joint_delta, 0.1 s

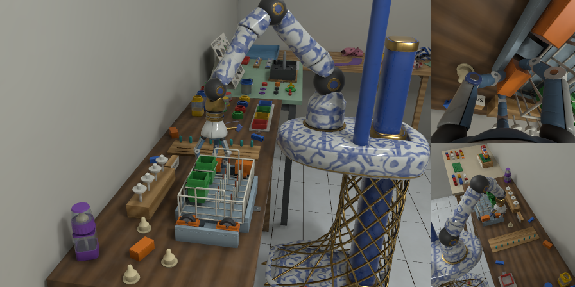R joints -19 36 19 109 -10 32 -50, 424 279 59, 0 13 -99, -4 99 13, 38, tips 0 -2 141, 36 18 145, -35 18 145. Torso joints 583. Base. Camera 109 1486 686, 23 -88 -41, -97 -24 -1

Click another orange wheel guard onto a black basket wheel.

R494498497495498510506485t500516489i467483486m533484486 B500500500
